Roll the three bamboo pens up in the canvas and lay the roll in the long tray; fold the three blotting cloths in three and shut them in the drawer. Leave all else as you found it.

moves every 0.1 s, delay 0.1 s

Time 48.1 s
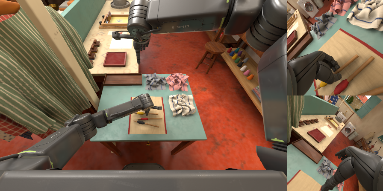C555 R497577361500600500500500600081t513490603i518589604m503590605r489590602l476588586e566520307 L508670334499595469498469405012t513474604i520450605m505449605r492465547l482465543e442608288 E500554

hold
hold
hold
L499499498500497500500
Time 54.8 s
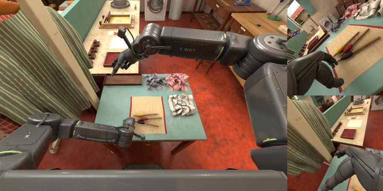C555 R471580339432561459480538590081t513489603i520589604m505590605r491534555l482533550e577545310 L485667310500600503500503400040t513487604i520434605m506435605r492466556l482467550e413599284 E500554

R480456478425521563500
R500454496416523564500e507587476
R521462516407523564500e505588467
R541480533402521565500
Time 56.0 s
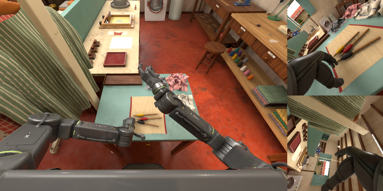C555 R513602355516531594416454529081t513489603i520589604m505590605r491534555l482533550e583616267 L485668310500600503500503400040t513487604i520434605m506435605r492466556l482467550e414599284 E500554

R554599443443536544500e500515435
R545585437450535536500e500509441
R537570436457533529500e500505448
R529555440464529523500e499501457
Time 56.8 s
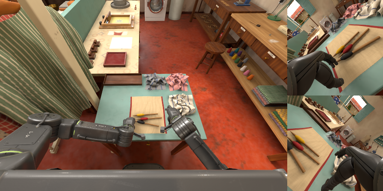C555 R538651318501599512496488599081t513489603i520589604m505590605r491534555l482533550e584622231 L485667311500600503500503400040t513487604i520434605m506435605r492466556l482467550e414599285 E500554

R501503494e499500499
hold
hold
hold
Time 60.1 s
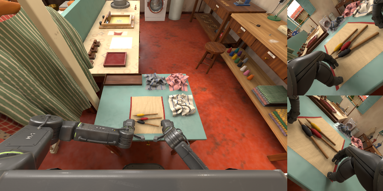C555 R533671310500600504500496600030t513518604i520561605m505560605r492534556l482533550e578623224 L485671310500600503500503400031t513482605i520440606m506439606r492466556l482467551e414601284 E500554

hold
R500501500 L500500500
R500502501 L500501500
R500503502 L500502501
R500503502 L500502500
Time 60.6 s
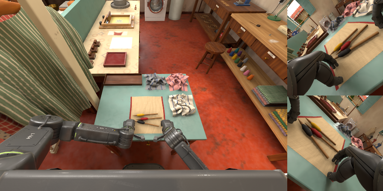C555 R532672310500600504500496600030t513518604i520561605m505560605r492534556l482533550e578623224 L485672310500600503500503400031t513482605i520440606m506439606r492466556l482467551e414601284 E500554

hold
hold
hold
L501501500
R500501500
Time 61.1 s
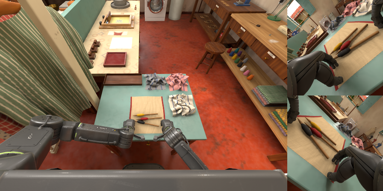C555 R532672311500600504500496600030t513518604i520561605m505560605r492534556l482533550e577623225 L485672310500600503500503400031t513482605i520440606m506439606r492466556l482467551e414601284 E500554

L500502500
R500502500 L500502499
Rt500501501 Lt501499500
hold
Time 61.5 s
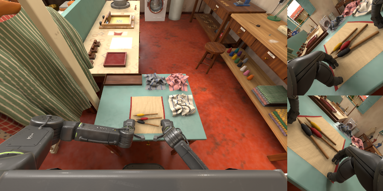C555 R532672311500600504500496600031t512517604i520561605m505560605r492534556l482533550e577624225 L485673311500600503500503400031t512482605i520440606m506439606r492466556l482467551e415601284 E500554

hold
Rt500502500
hold
R500502499
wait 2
Rt501507500i500495500m500495500 Lt501495500i500507499m500506499
L500502500500500500500
Ri500494500m500495500 Li500507500m500506500
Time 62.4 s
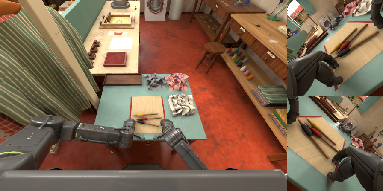C555 R532672311500600504500496600027t512519605i520559606m505558605r492534556l482533550e577624225 L485673311500600503500503400026t512481605i520443606m506442605r492466556l482467551e415601284 E500554

Rt500506500i500494500m500495500 Lt500495500i500505500m500505500
Rt500506500i500494500m500495500 L500501501t500495500i500505500m500505500
Rt500507500i500494500m500495500 Lt500495500i500506500m500505500
R501502500t500507499i500494500m500495500 Lt501494500i500505500m500505500
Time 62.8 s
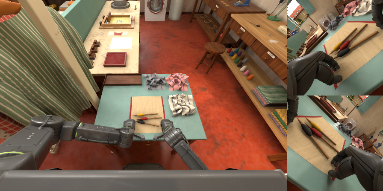C555 R532672311500600504500496600015t512525605i520551606m505552605r492534556l482533550e577624225 L485673311500600502500502400016t512477605i520450605m506448605r492466556l482467551e415601284 E500554

Rt500508499i500494500m500495500 Lt501494500i500506500m500505500
Rt501507500i500494500m500494500 Lt501494500i500506500m500505500
Rt500506500i500493500m500494500 Lt500493500i500506500m500505500
Rt500506500i500493499m500494500 Lt500493500i500506499m500505500
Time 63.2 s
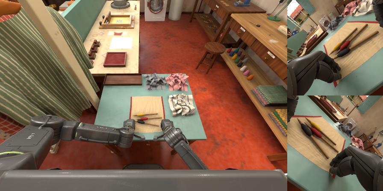C555 R532672311500600504500496600001t512531605i520545606m505546606r492534556l482533550e577623225 L485673311500600503500503400004t513472605i520456606m506454605r492466556l482467551e415601284 E500554

Rt500508499i500494498m500494499 Lt500493500i500505499m500506500
Rt500508499i500497499m500496499 L499502500t500492499m500506500
Rt502515495i498494498m499494497r500500499l500500499 Lt500491499
Rt503526488i495489494m498488493r500500497l500500498 Lt501489497i498503499m499504498l500500499
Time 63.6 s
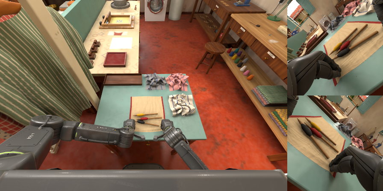C555 R532672311500600504500496600000t512535606i521541605m506541606r492534556l482533550e577623225 L485672311500600503500503400000t512467606i521461605m506460606r492466556l482467551e415601284 E500554

Rt504535482i493485492m497484490 Lt502479491i496508496m498508494r500500498l500500498
Rt504532483l501500498 Lt504468485i494513493m497514491l501500498
Rr500500498l501500498 Lt504467483i494515492m497515491r500500497l501500498
R500502499r500500498 L500501499l501499498
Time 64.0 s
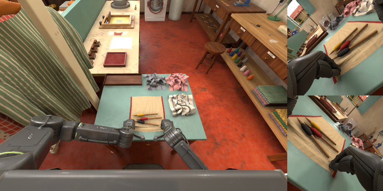C555 R533673311500600504500496600000t513541604i521538604m505540605r492534553l482533548e577623225 L485673311500600503500503400000t513462605i520461605m505463605r492466554l482467549e414601284 E500554

Rr500500498l500500498 Li494514493r500500498
Rr500500498l500500498 Lr500500498l500500498
Rr500500498 L500502499r500500498l500500498
Rr500500498l500500498 Lr500500498
R500501499r500501498 Lr500500498l500500498
Rl500501499 Lr500500498
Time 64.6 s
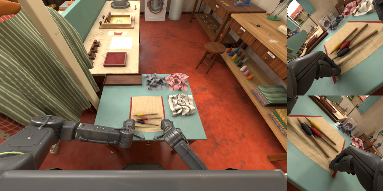C555 R533673311500600504500496600000t513541604i521538604m505540605r492533549l482533544e577623225 L485673311500600503500503400000t513462605i520461604m505463605r492467550l482466545e415601284 E500554

R500502499l500501499 Lr500499498l500500498
Rr500501499 Ll500499499
Rl500501499 Ll500499499
Lr499499499
Rr499501499 Ll500499499
hold
Lr500499499
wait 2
R500500499498500501500 L500500499499500501500r500499500
R499498499497500501500 L500498500498500501500
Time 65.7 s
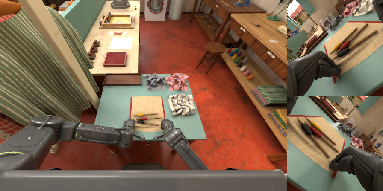C555 R533673311500600504500496600000t513541604i521538604m505540605r491536547l482535543e577623225 L485673311500600503500503400000t513462605i520461604m505463605r491464547l482465543e415601284 E500554

R499496499496500501500 L500496500497500500500
R499495499496500500500r500501500 L500495500497500500500
R500496499t503528485
L500498499
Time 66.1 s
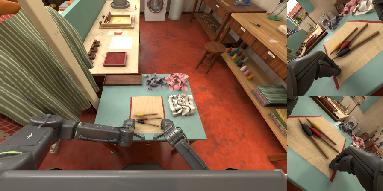C555 R532672310500600500500500600000t513541604i521538604m506540605r491536547l482535543e577624226 L485672310500600500500500400000t513462605i520461604m505463605r492464547l482465543e414600284 E500554

hold
Lt500501500i500497501m500495501r500501501l501501502
Rt499496500i499503501m500502500r500499503l501499503 Lr500502504l501502504
Rr500498505l501498505 Lm500495500r500502506l501502505
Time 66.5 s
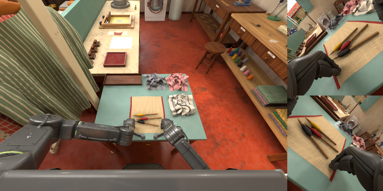C555 R532671311500600499500501600000t513541604i521539604m506540605r491536547l482535543e577624226 L485671310500600499500499400000t513463605i521458605m505462605r492464548l482465543e414600284 E500554

Rt499496500i500502501m499502501r500498506l501498505 Lr500501505l500501504
Rt500499499m499500500l500499504 L500500499t499497499i499503499m500499500r500500503l500500503
Rt500500499 Lt499498499i499502499m500499501
Rt500501499r500500501 Lr500500501
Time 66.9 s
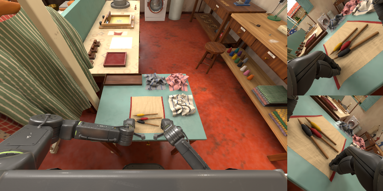C555 R532671311500600499500501600000t513538604i521542606m505542606r491534553l482533548e577624226 L485671310500600499500499400000t513463605i520457606m505460604r492466553l482467548e414600284 E500554

Rt500502499i499499500 L500500499t500499499m500498501
Ri499498500r500500499l500500499
Lt500498499
Rt501502499r500500498l501501498 Lt500497498i500503499m500499500r500500499l500500499
Rt501502499
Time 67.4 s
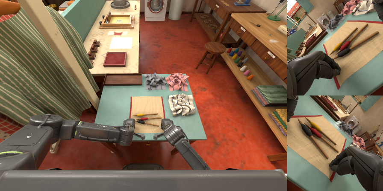C555 R532671311500600499500501600000t513538603i521541605m504541605r491534552l482533547e577624226 L485672310500600499500499400000t513462604i521457606m505460604r492466554l482467549e414600284 E500554

Li499503499r500500498l500500498
Rm499500500r500500499l500500499 Lm499499501
R500499500t500499500i501503501m499503501 Lt500501500i500499500m500495502
Rt500488501i502511502m499512502r500500502l500500501 Lt500511501i501491501m500486502r500500501l500500501
Rt500479501i502518502m499520501r500499503 L500499500t500520501i501483501m500478502r500501502
Rt500479500i501519500m501519500 Lt500520500i501483500m500481500r500501503
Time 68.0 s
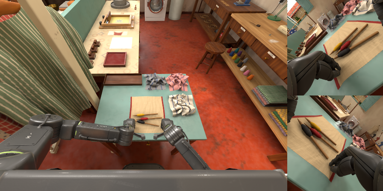C555 R532671311500600499500501600002t513532604i522546607m503548607r492534552l482533547e577624227 L485672310500600499500499400003t513467604i521453606m504452605r492466553l482467548e414600284 E500554

Rt500487500r500500502l500500501 Lt500513500i499488499r500500502l500500501
Ri499510498m502505499l500500501 Ll500500501
Ri499504498m501501499l500500501 Lm501499500
Rr500500501l500500501 L500500499t499500500l501500501
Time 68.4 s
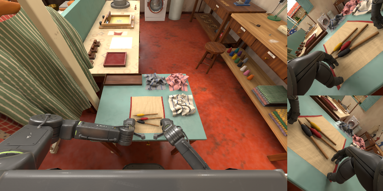C555 R532671311500600499500501600035t512516604i522563606m505563606r492534555l482534548e577624227 L485671311500600499500499400034t513484604i521438605m504437605r492466555l482467549e414600284 E500554

Ri499499499 Li499500500
Rt500501501i499499500m500499500
R500499500
R500499501t500501500 L500499500
R501499501 L499499501
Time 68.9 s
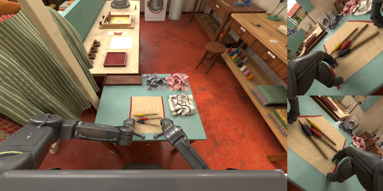C555 R532671311500600499500501600033t513516605i520562605m505562605r492534556l482534549e577624227 L485672311500600499500499400034t512484604i520438605m505437605r492466555l482467550e414600284 E500554

R501499501 L499499502
R501499501 L499499502
R500499501
R500499501 L500498501
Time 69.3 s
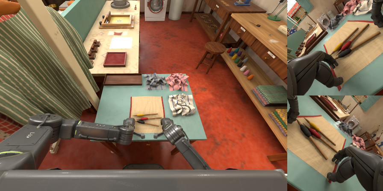C555 R533671312500600499500501600033t513517604i520562605m505562605r492534556l482534549e577624227 L485671311500600499500499400034t512484604i520438605m505437605r492466555l482467550e414600284 E500554

R500499501 L500498501
R501499501
R501499501 L500499501499500500500
hold
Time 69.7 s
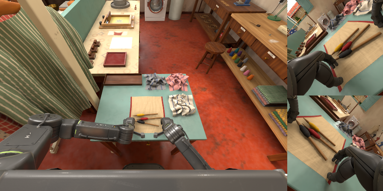C555 R533671312500600499500501600033t513517604i520562605m505562605r492534556l482534549e577624228 L485671312500600499500499400034t512484604i520438605m505437605r492466555l482467550e414600284 E500554

R500499500
hold
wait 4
R500501499 L500501499501500500500
R500503499 L500503499
